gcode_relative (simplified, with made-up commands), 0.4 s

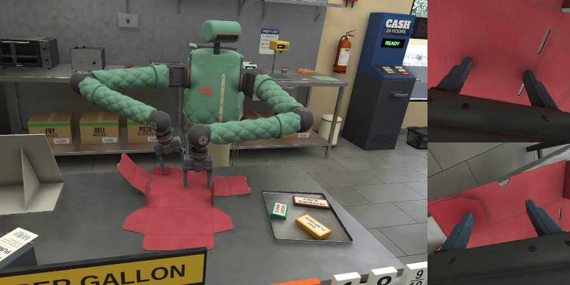R 716 -154 836, -3 29 -96, -10 95 29, 82. L 831 -45 815, 1 0 -100, -11 99 0, 82. Base. Camera 1923 1 1445, -93 1 -38, -2 100 6

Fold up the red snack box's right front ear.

T1 G91 G1 X40.0 Y-17.4 Z34.8 A-9.5 B-0.9 C0.3 S82.0
T2 G91 G1 X0.8 Y4.1 Z21.0 A-0.2 B0.1 C0.0 S82.0
